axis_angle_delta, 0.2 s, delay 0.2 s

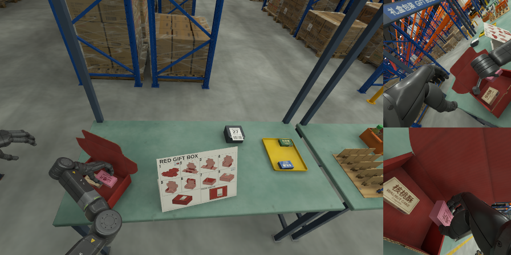R 549 -69 123, -5 -42 -91, 99 -12 0, 45, tips 14 17 124, 21 77 125, 4 77 125, -13 70 121, -27 73 109. L 450 150 372, 41 -14 -90, -78 45 -42, 65, tips 15 -7 125, 21 -87 126, 4 -87 125, -13 -87 122, -27 -89 109. Base. Camera 180 -546 1014, 69 13 -71, 27 -96 9

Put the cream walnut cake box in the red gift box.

right position: -0.1 0.0 -4.7; rotation: 0.23 -0.13 0.96 0.2; gripper: 3.0; thumb: 0.0 1.7 -0.3; index: 0.0 -1.0 -0.1; middle: 0.0 -0.6 -0.1; ring: 0.0 0.0 0.0; little: 0.0 0.0 0.0
left position: 0.0 0.0 0.0; gripper: 6.6; thumb: 0.0 0.0 0.0; middle: 0.0 0.0 0.0; ring: 0.0 0.0 0.0; little: 0.0 -0.1 0.0
base: 0.0 0.0 0.0
